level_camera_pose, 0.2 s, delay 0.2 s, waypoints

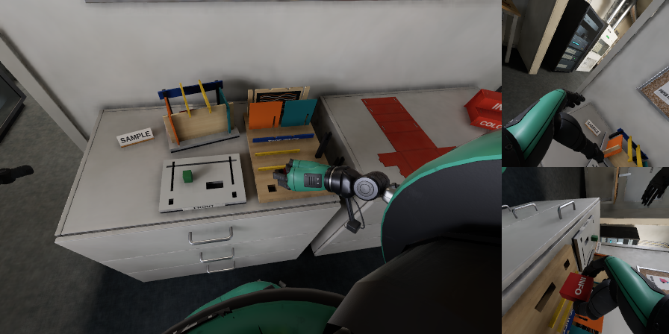R 134 512 345, -10 66 74, -99 2 -15, 45, tips 15 14 124, 23 75 126, 6 74 125, -10 42 56, -22 42 51. L -383 291 204, 34 32 89, 94 -10 -33, 96, tips 15 12 123, 21 -106 124, 4 -106 125, -13 -107 122, -28 -104 102. Base. Head -26 50. Camera 1317, 3 81 58, 100 -4 0
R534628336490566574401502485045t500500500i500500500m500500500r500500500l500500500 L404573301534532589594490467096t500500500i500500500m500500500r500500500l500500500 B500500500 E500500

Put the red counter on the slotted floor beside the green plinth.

R518626337488565575401500485030t501518497i499491499m500490498r500502499l500500499
